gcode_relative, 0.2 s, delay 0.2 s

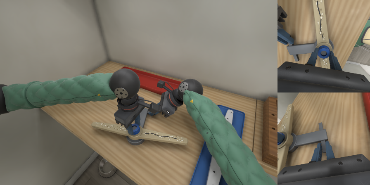R 766 52 18, -18 69 -70, 97 25 0, 14. L 627 61 65, 0 0 -100, -100 8 0, 35. Camera 388 -148 499, 63 44 -64, 50 -86 -10

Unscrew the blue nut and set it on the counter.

T1 G91 G1 X0.0 Y0.1 Z0.0 A0.0 B0.0 C0.0 S0.0
T2 G91 G1 X0.5 Y-0.2 Z1.2 A0.1 B0.0 C22.0 S25.7
